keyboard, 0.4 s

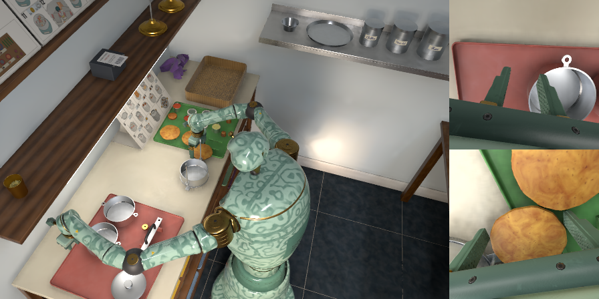R -89 1532 1337, 0 100 -1, 46 1 89, 110. L -568 1436 728, -21 97 10, 50 1 87, 40. Base. Camera 1556, 3 75 66, 100 -4 0

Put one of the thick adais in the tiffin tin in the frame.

R> w1 x10
